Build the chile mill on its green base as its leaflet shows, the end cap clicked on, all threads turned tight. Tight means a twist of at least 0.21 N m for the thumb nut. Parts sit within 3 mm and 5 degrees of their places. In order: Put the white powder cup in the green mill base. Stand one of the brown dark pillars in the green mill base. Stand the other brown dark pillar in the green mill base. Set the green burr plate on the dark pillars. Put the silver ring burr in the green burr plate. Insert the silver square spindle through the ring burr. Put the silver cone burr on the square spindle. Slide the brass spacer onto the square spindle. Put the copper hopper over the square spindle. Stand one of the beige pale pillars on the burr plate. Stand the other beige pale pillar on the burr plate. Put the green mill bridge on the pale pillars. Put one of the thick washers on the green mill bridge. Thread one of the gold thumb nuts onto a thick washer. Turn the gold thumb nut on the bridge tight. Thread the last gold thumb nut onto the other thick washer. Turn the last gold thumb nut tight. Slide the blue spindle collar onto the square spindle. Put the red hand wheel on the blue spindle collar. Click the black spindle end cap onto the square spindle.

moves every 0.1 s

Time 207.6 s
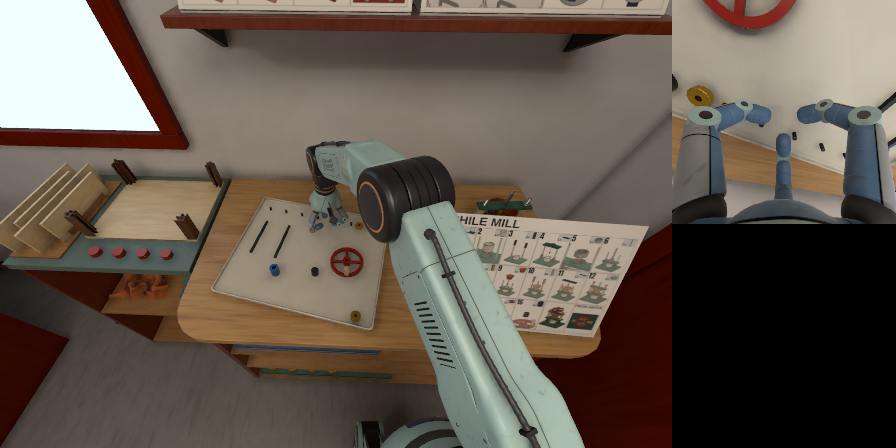C551 R489665388500600499404500527032t500476632i521512632m479511632e521564316

R470512501501498500500
R483507500
R494503500
R499501500
hold
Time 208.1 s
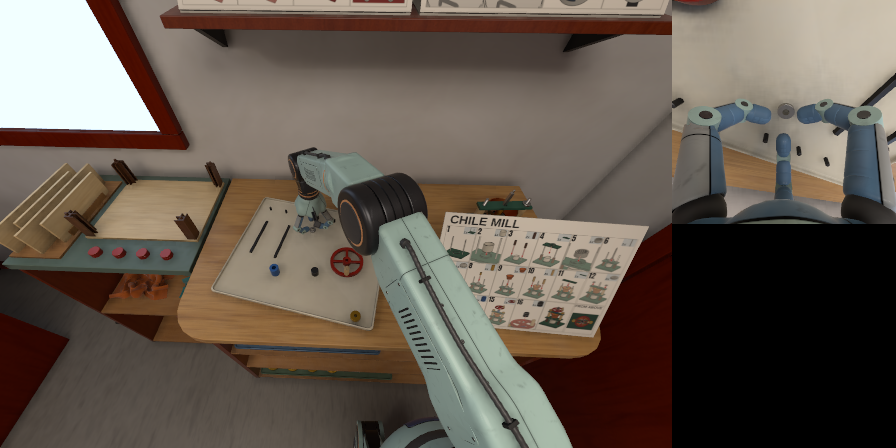C551 R481668388501600500403500525032t500476632i521512632m479511632e516570316

hold
hold
R499509500
R498516500500499501500
R498513500
